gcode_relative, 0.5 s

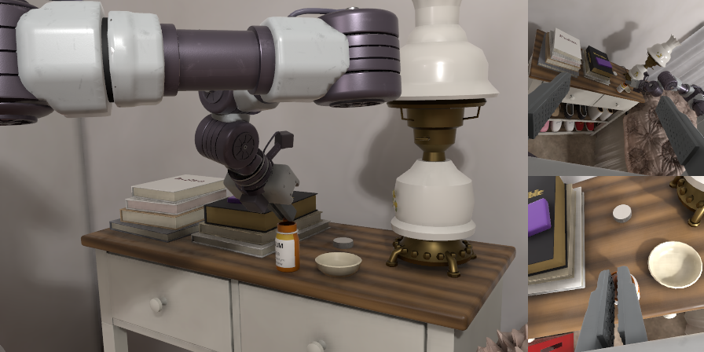R 428 -562 913, 53 -52 -67, -70 -71 0, 7. L 486 88 1217, 25 -94 -22, -85 -32 42, 104. Camera -472 -356 1145, 97 -18 -17, -18 -98 -3

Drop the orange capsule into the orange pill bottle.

T1 G91 G1 X0.6 Y0.4 Z0.1 A0.0 B0.0 C0.0 S21.7
T2 G91 G1 X0.4 Y0.4 Z-0.2
